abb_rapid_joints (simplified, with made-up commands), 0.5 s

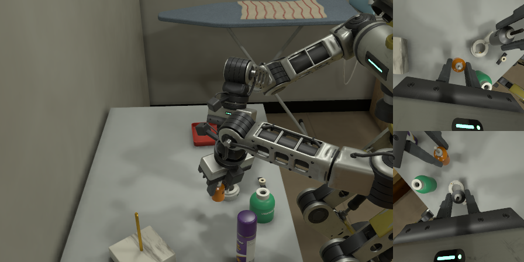R joints 65 -4 -48 76 -130 100 1, 508 85 117, 19 30 -93, 85 -53 0, 30. L joints 87 44 -84 82 97 -76 151, 544 186 97, 13 -31 -94, -92 -40 0, 30. Torso joints 228. Base. Camera 662 963 769, -8 -83 -55, -99 11 -3
T_ROB_R: MoveAbsJ [65.3,-3.6,-48.0,76.4,-130.3,99.8,1.0], v10, fine, tool0;
T_ROB_R: g_MoveTo 29.9;
T_ROB_L: MoveAbsJ [86.7,43.8,-83.8,82.4,96.8,-76.1,151.0], v10, fine, tool0;
T_ROB_L: g_MoveTo 29.8;
Set_torso [227.8];
Set_base [0.0,0.0,0.0];

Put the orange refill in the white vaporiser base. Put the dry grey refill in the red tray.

T_ROB_R: MoveAbsJ [64.8,18.1,-49.7,93.6,-123.0,100.8,18.6], v300, fine, tool0;
T_ROB_R: g_MoveTo 26.3;
T_ROB_L: MoveAbsJ [88.6,38.3,-83.1,88.1,98.7,-78.7,149.7], v200, fine, tool0;
T_ROB_L: g_MoveTo 27.1;
Set_base [-0.2,0.0,0.0];
